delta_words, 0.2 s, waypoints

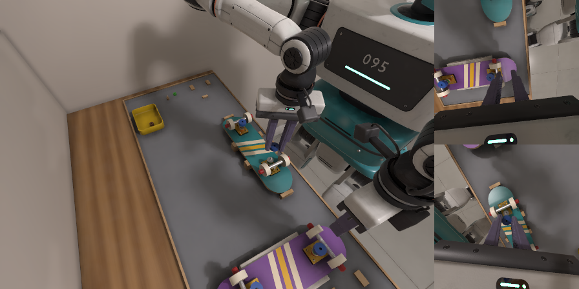R 140 448 341, 0 100 0, -99 -1 12, 24. L 244 445 135, 0 100 0, 90 0 43, 23. Base. Camera 588, -2 79 61, 100 2 0

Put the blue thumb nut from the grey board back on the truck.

R down 6 tipaway 0 close 24 L right 0 B500500500
